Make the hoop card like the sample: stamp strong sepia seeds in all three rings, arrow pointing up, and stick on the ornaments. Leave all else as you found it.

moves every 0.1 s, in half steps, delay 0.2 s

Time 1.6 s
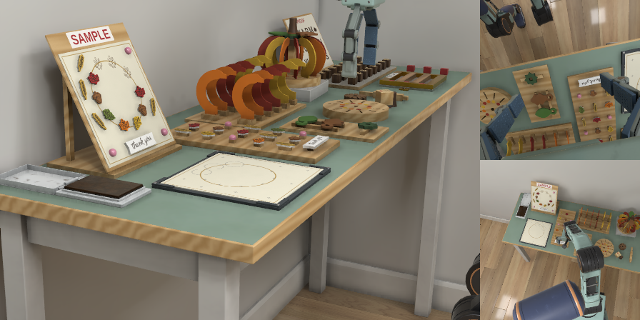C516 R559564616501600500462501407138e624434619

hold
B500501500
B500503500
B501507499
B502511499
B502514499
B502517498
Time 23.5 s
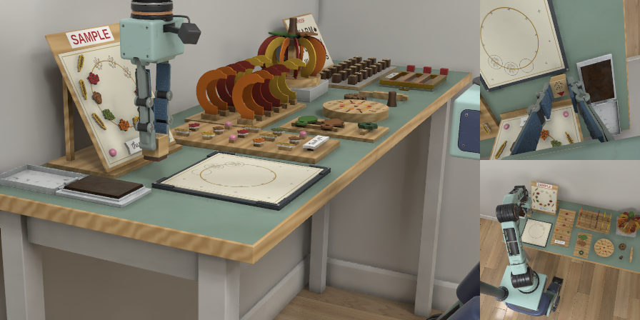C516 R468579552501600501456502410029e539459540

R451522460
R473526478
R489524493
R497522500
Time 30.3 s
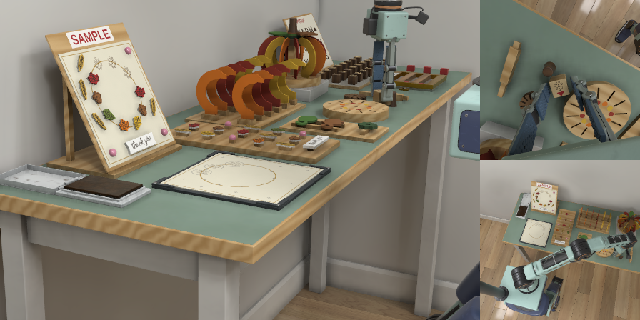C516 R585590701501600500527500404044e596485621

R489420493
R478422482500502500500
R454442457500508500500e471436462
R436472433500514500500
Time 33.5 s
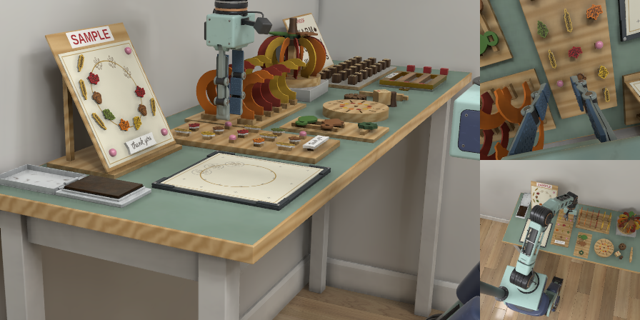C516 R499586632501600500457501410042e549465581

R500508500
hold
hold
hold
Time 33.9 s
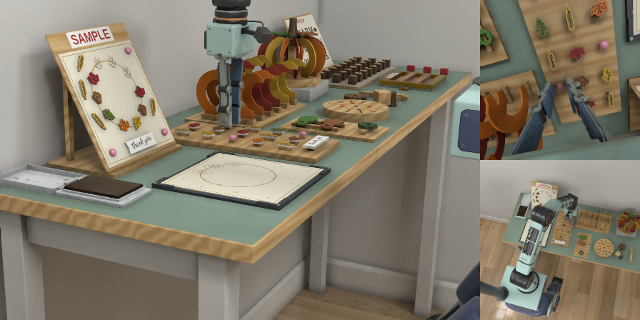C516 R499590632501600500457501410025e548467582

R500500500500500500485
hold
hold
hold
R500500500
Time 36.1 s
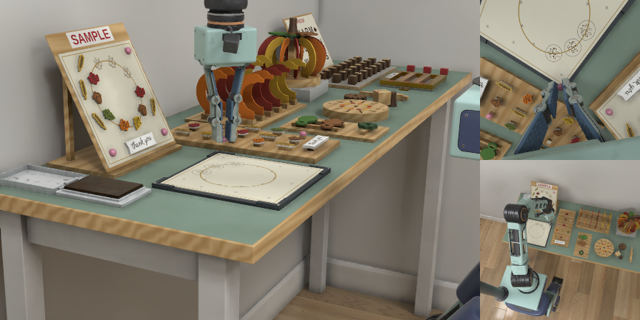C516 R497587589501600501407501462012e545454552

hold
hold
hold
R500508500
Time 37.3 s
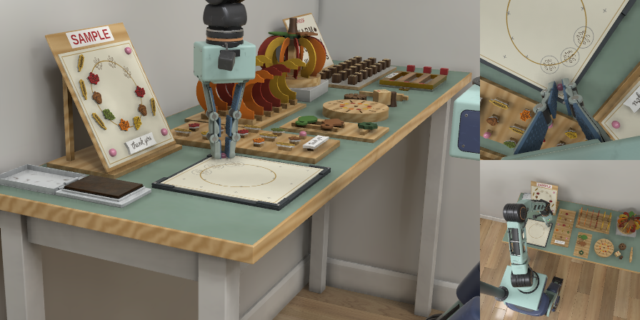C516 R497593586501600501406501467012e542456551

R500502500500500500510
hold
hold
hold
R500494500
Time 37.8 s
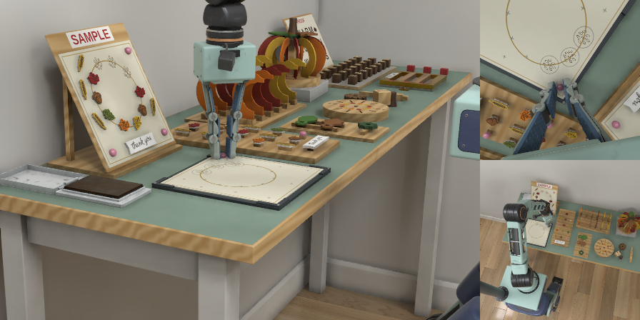C516 R497593586500600501406501467019e542456551

R500482500
R508480504
R520488510
R520500512
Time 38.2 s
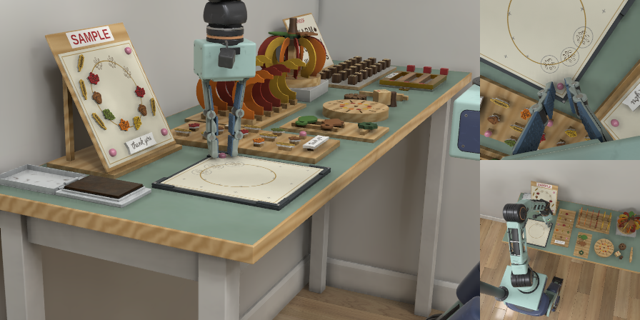C516 R497591586500600501406501467022e543455550

R511504507
R503506500
R500506500
hold
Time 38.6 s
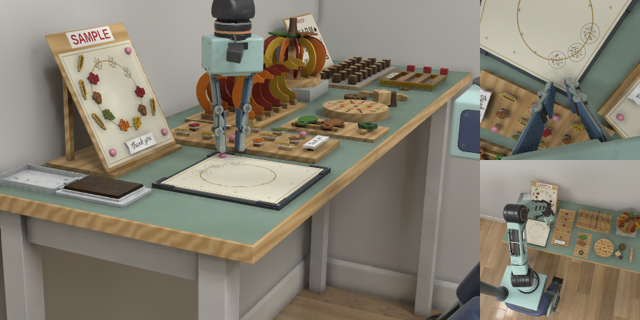C516 R500590588500600501406500467022e545454552

R500504500
hold
R500498500
R500496500
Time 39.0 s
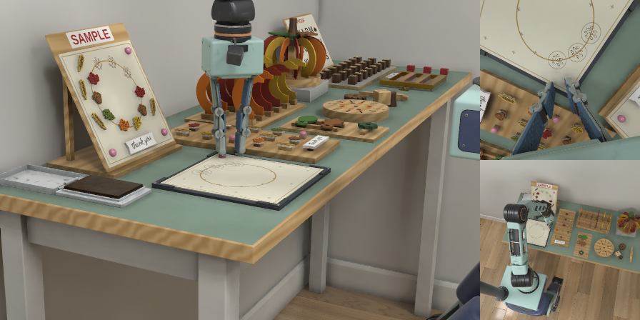C516 R500591588500600501406501467022e545454552

R500498500
R500504500
R500506500
R500498500
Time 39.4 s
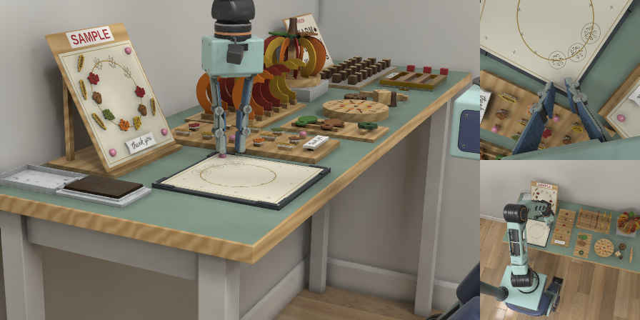C516 R500591588500600501406501467022e545454552

R500486500
R500482500
hold
hold
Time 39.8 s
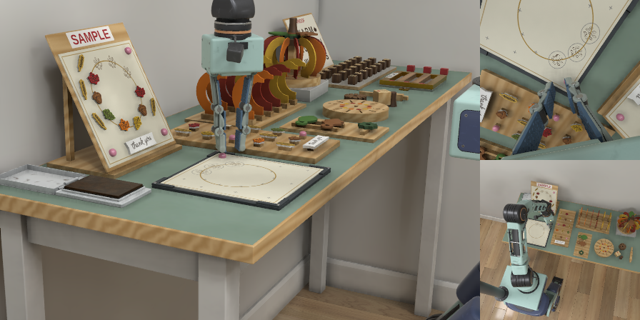C516 R500589588500600501406501467022e545454552

hold
R491482512500492500500
R481466525500482500500
R473466536500474500500
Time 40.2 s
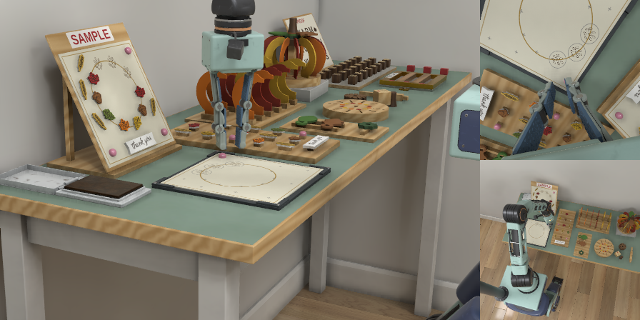C516 R500588588501600501406501466022e546453551

R467478543500468500500
R464488548500464500500
R462490549500464500500
R465494550500464500500
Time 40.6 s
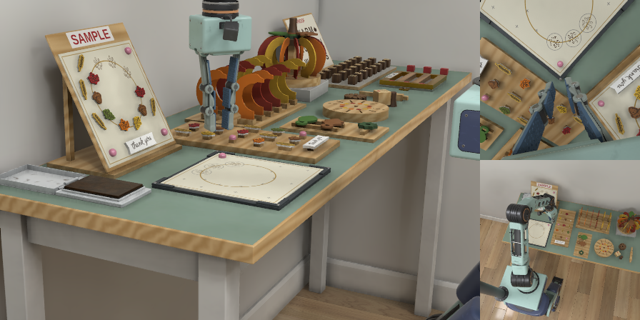C516 R493582596501600501415501448022e546453555

R464498548500464500500
R464502551500464500500
R463506547500464500500
R466508547501466502500
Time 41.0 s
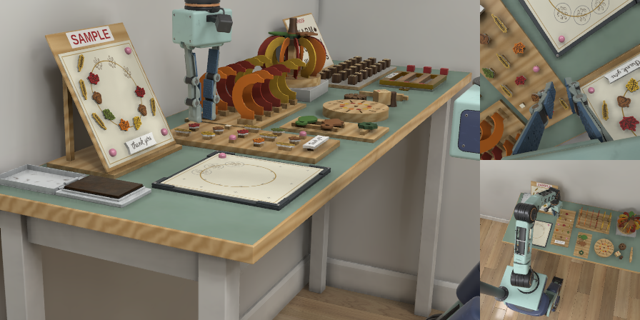C516 R485581607501600500433501426022e543460563

R467512543500468503500
R477518533501478502500
R483520521501486502500
R492512509500492500500
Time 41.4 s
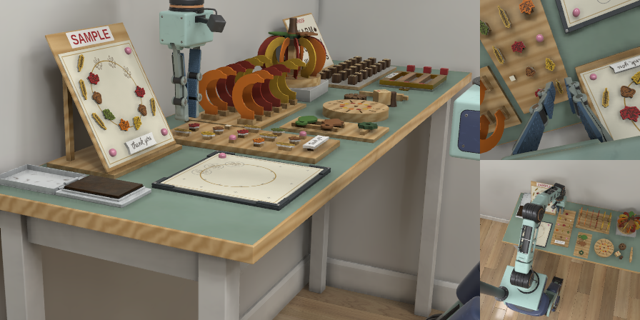C516 R479583615501600500450500413022e540468571

hold
hold
hold
R499512498
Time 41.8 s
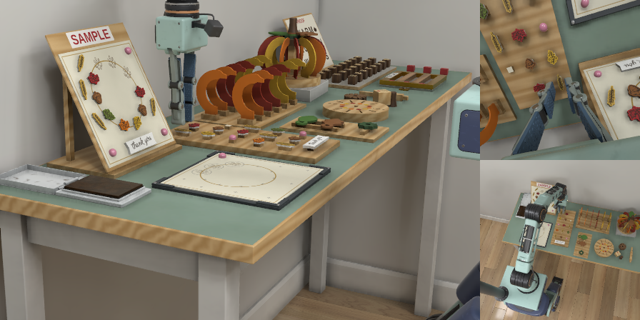C516 R476586618501600500457500410022e538473574

R500522497501502502500
R500522497
R500514500
R500510500
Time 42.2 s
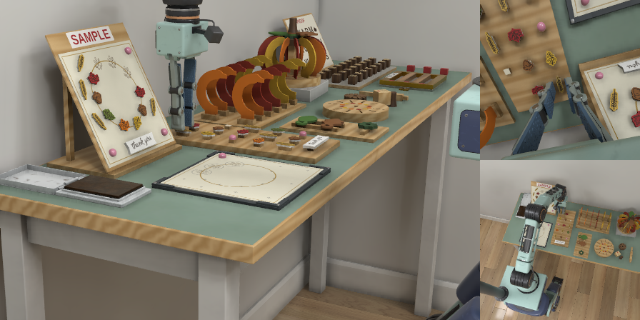C516 R476589618501600500456501410022e538473574

hold
hold
hold
R500500500500500500486
hold
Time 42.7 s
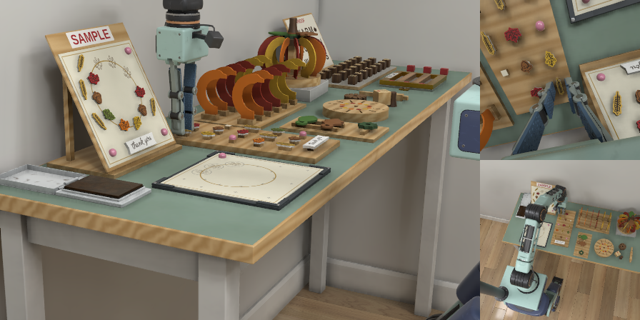C516 R476590618501600500456501410022e538474574

hold
hold
R500500500500500500497
hold
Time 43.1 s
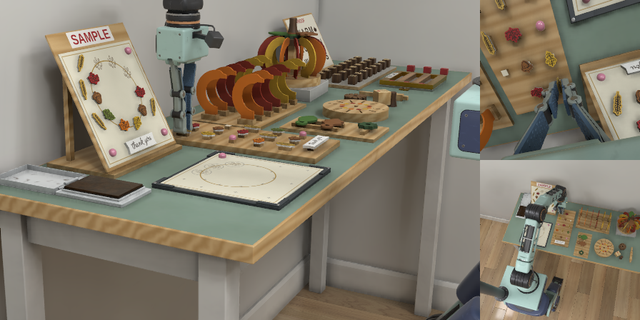C516 R476590618501600500456501410010e538474574

R504490495
R511474484500502500500
R516466462500510500500
R520476431500522500500
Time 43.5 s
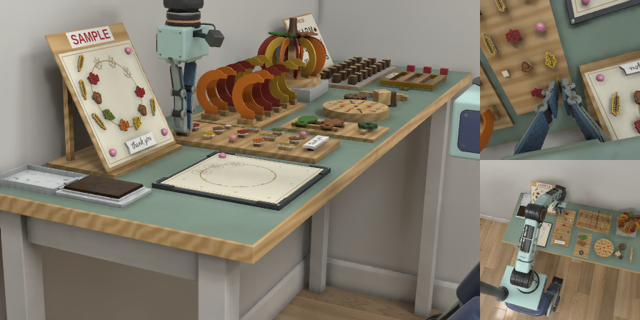C516 R477589617501600500456501410009e538473574

R518488413500528500500
R512494407499532498500
R505498412499534498500
R501502413499534498500e495480438
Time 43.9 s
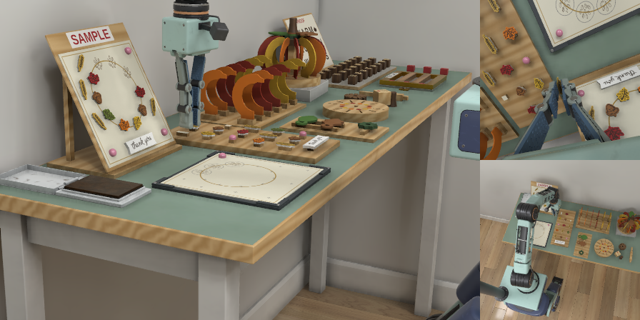C516 R481584602500600501442501419009e541463565

R498504413499534498500
R495506412500534500500
R497508414500534500500
R498508413499532498500
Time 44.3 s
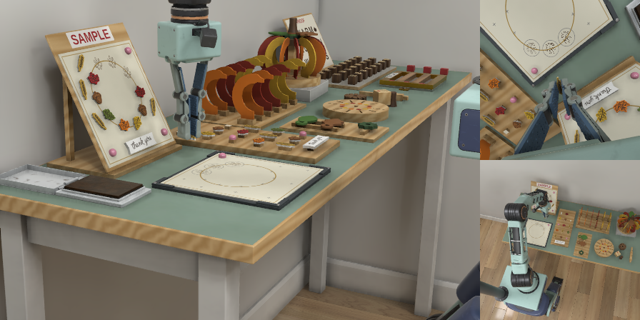C516 R481584583500600501423501437009e541458552

R495510412499532498500
R497514414500530500500
R498516428500522500500
R501516449498514501500
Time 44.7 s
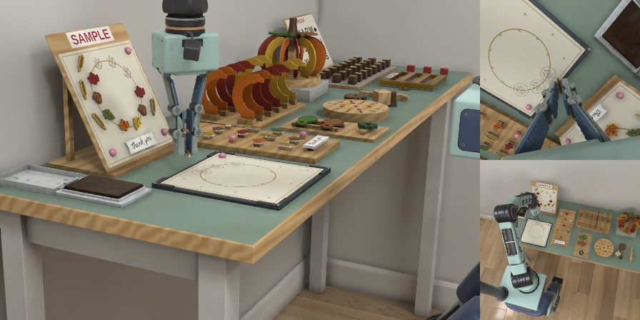C516 R481587564501600501410501457009e540457540

R501512469498508501500
hold
hold
hold
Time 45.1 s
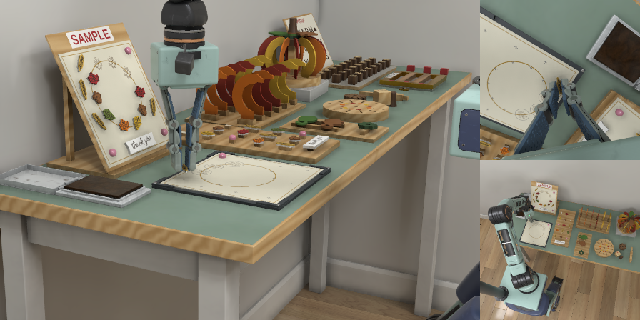C516 R481589555500600501406500466009e540457533

hold
R499508498499494498500
R502516499500492497500
R500518500
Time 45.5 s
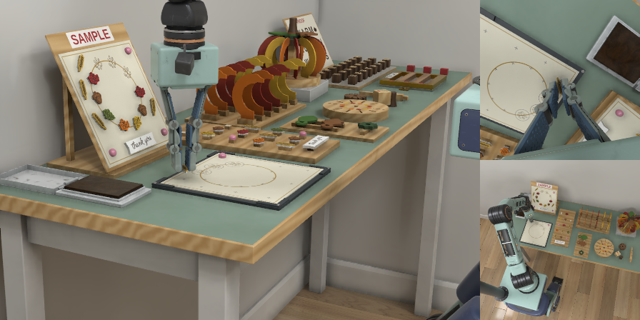C516 R481589555500600500406500466009e540457533

R500514500500498500500
R500508500
R500506500
hold
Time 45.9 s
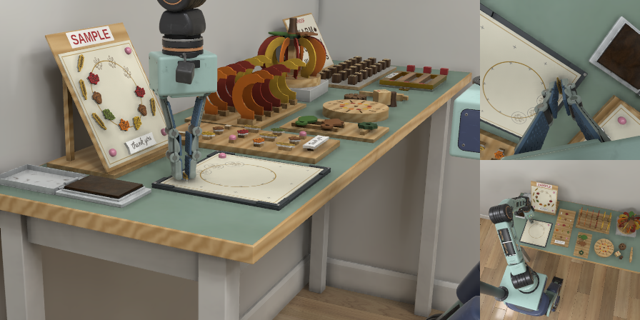C516 R482593555501600500407501462009e538459533

hold
R500502500500500500509
hold
hold
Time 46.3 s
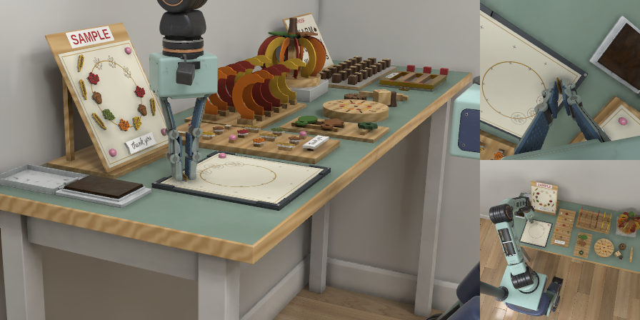C516 R482593555501600500407501462009e538460533

hold
R500496500
R500486500
R506484508508500497500
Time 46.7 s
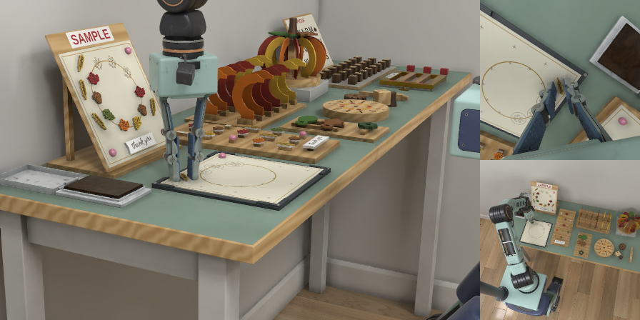C516 R482593555501600500407501462018e538460533

R516490518521500491500
R516498518524500492500
R510502510
R504504505
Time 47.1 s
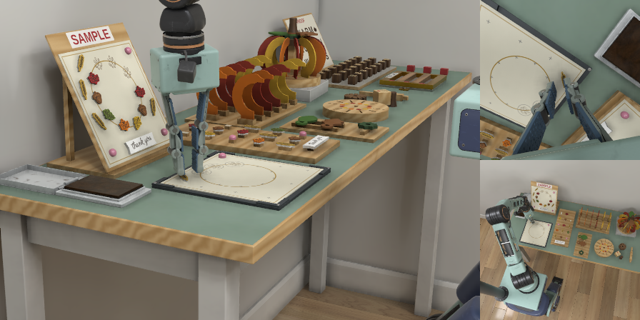C516 R484591557505599510408508463018e539459529

R500504503
R499504498
R500506500
R500504500
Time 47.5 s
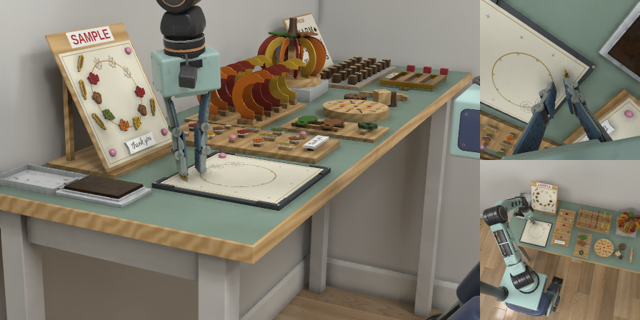C516 R484591558505599513408510463018e539460526

R500500500
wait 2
R500502500
R500504500
R500500500
R500490500
R500484500
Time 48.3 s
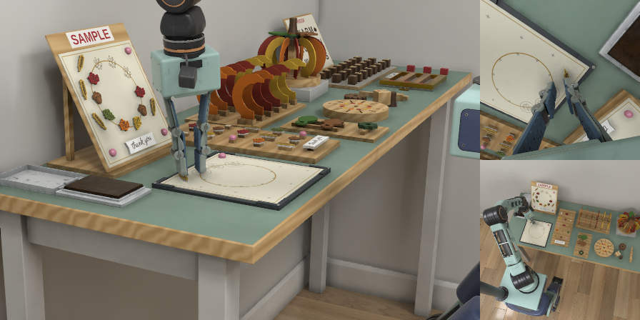C516 R484591558505599513408510463018e539460526

hold
hold
R500500500
hold
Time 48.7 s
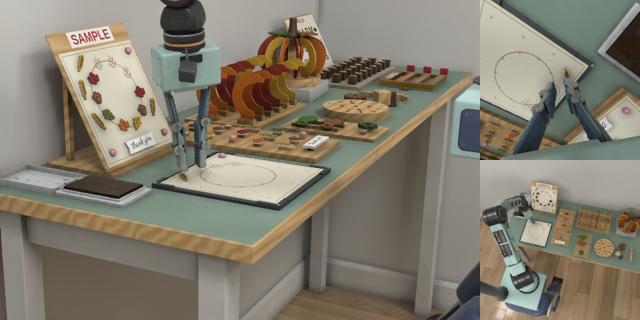C516 R484589558505599513408510463018e540459526

R501492514500496500518
R501478540499490498500
R500470568497482500500
R499472590496472501500
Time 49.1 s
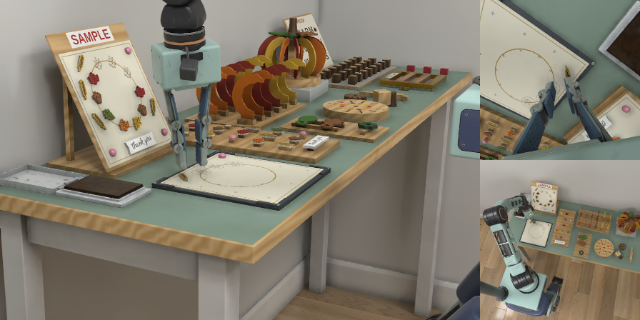C516 R484588560505599513408510461026e540458526

R501478596494464499500
R501484593494462499500
R500490591494462499500
R500494588496464501500
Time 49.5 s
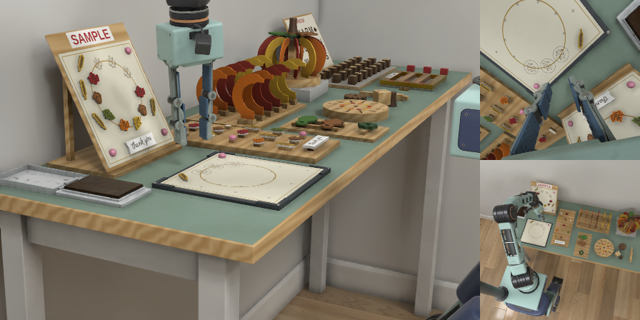C516 R484582579503599510419509442036e541456539

R500496588496462501500
R499498587494462499500
R497500588494462499500
R499504590494462499500
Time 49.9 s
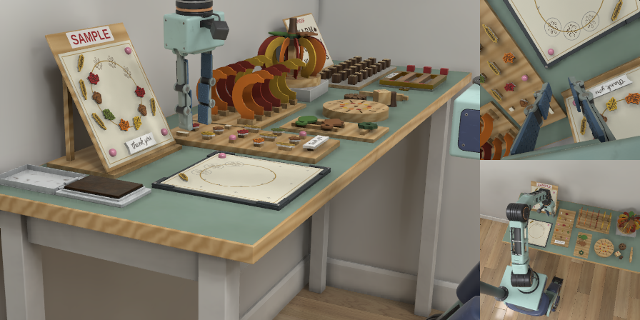C516 R484581598501600506439506421036e542457554

R497506591496464501500
R494512593496464501500
R493516579496472501500
R494518558498484501500
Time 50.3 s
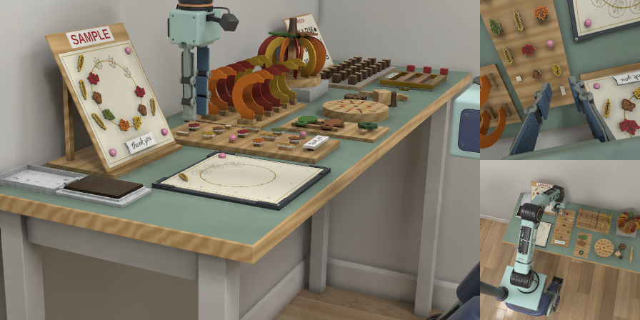C516 R483582617501600502463502407036e542464570

R496514534500492503500
R498506514
hold
hold
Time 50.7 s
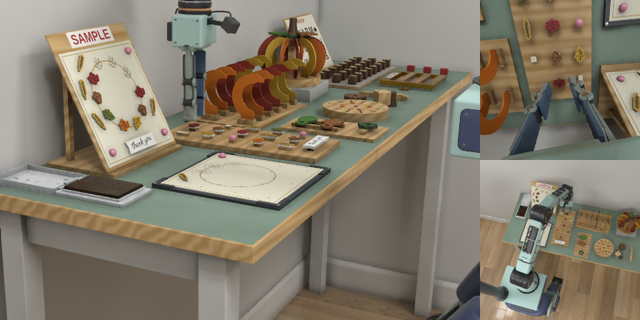C516 R481586628500600500474500403036e542473580

R500500500
R500506500
R500516500
R500520500
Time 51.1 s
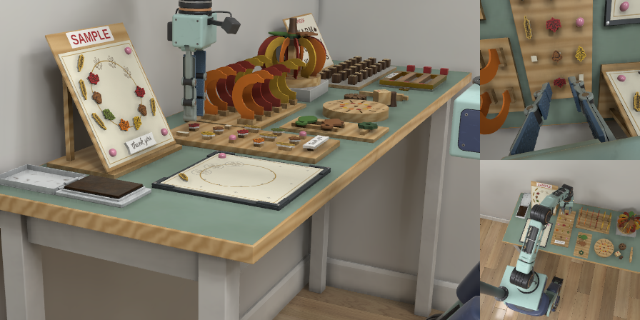C516 R481586628500600500474500404036e542473580

R498518501
R498514501502500499500
hold
hold
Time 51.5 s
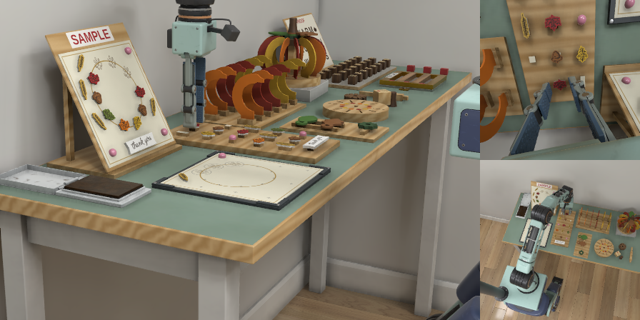C516 R481589628500600500474500404036e541475581

hold
hold
R500500500500500500486
hold
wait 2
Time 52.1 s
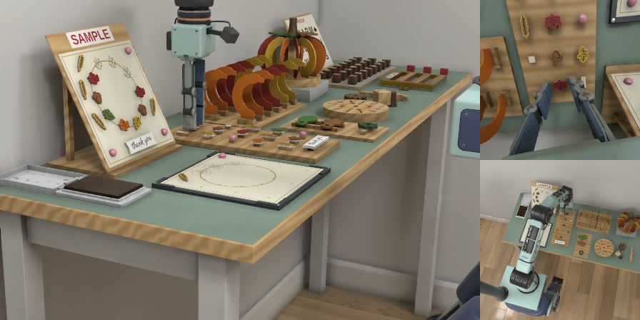C516 R481590628501600501474501404036e541475581

R500500500500500500494
hold
R501490492
R503474478
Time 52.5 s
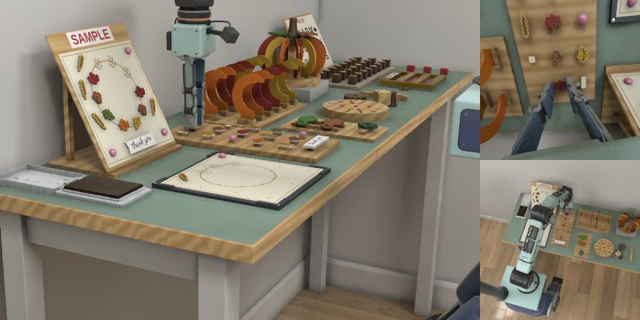C516 R481590628501600501474501404025e541475581

R505468451
R507478421499500498500e504452449
R510492401499502498500
R509496394
